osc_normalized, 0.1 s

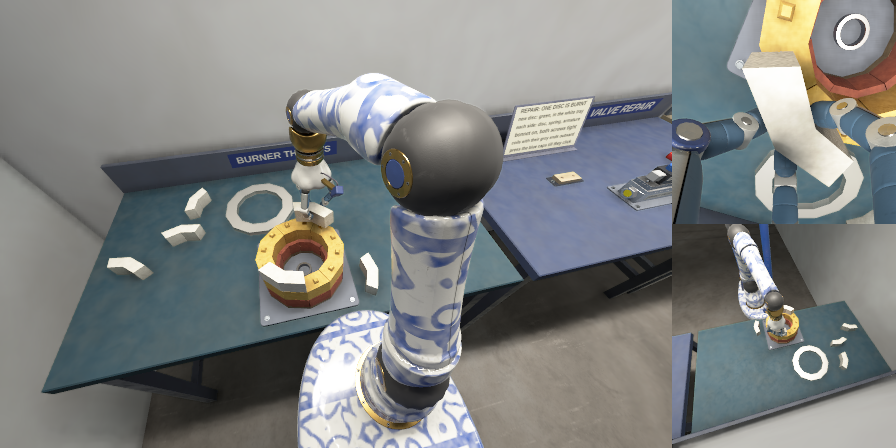R 463 91 166, -3 2 -100, 1 100 2, 28, tips 0 -18 146, 24 14 147, -16 11 145. Base. Camera 14 134 654, 61 -14 -78, -22 -98 0

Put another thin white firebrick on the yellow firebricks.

[-0.004, 0.004, -0.028, 0.000, 0.000, 0.000, 0.82, 0.000, 0.000, 0.000, 0.000, 0.000, 0.000, 0.000, 0.000, 0.000, 0.000, 0.000, 0.000]
